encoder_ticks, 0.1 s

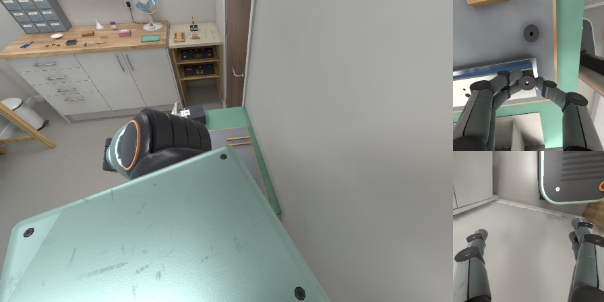R joints -6 2 32 0 -24 -88, 184 -266 627, 3 -4 -100, 2 100 -4, 126, tips 0 -75 146, 12 74 147, -12 74 147. L joints -39 41 121 31 -76 80, 227 357 937, 0 0 -100, -49 -87 0, 18, tips 0 18 145, 12 -17 146, -12 -17 146. Torso joints 930. Base. Head 65 54. Camera 82 67 1682, 25 53 -81, 90 -43 0
1976,2070,2416,2043,1773,1044,126,0,-75,146,12,74,147,-12,74,147,1602,2509,3424,2405,1181,2964,18,0,18,145,12,-17,146,-12,-17,146,930,0,0,2048,2784,2662

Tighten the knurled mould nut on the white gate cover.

1976,2070,2416,2043,1773,1044,126,0,-75,146,12,74,147,-12,74,147,1602,2508,3423,2404,1181,2621,3,0,5,140,12,-6,143,-12,-6,142,930,0,0,2048,2784,2662
